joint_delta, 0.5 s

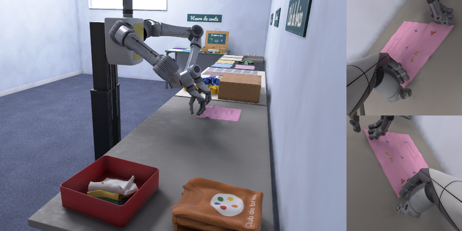R joints 57 44 -96 118 23 -69 83, 517 -92 33, -13 -15 -98, 93 33 -17, 21, tips 16 32 134, 25 69 136, 6 69 135, -12 70 131. L joints 81 44 -127 115 17 -48 106, 541 133 33, -10 15 -98, -91 37 15, 20, tips 16 -32 134, 25 -69 135, 6 -68 135, -12 -70 132. Torso joints 783. Base. Camera 657 -1760 586, -16 93 -33, 98 18 3

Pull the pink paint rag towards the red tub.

R498497532491498474545518t499490500i500510500m500511500r500510500 L500525525486506516509519t498511500i500489500m500489500r500490500 B500500500
